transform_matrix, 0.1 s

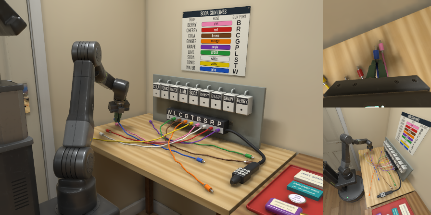R 519 358 57, 11 36 -93, 96 -28 0, 7. Base. Camera -368 -861 501, 70 68 -24, 70 -72 1
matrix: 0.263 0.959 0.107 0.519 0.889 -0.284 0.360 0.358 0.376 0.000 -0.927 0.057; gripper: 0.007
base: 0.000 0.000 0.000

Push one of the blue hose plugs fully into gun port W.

matrix: 0.406 0.899 0.165 0.537 0.833 -0.438 0.337 0.330 0.375 0.001 -0.927 0.063; gripper: 0.000
